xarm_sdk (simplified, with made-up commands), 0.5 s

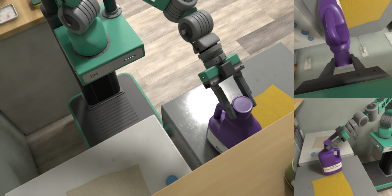R 677 237 267, 85 5 -53, -5 100 1, 56. Camera 933 -140 1007, -49 19 -85, 49 87 -8
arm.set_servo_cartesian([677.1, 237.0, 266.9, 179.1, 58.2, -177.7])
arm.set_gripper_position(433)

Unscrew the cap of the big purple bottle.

arm.set_servo_cartesian([675.4, 238.4, 243.3, 179.7, 56.0, -156.8])
arm.set_gripper_position(342)
